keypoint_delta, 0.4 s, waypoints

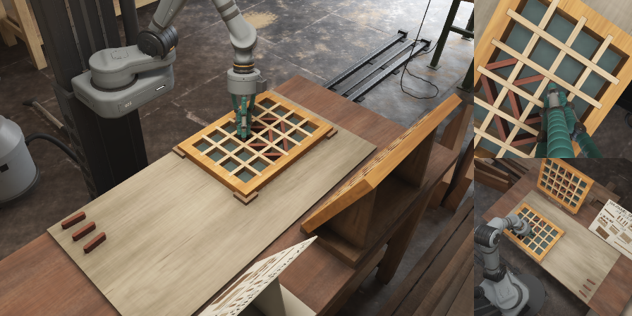R 27 902 1066, 1 96 -28, -86 -13 -49, 15. Base. Camera 963, 0 69 72, 100 -1 0

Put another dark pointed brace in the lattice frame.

R500509506495498489505498495 B500501500
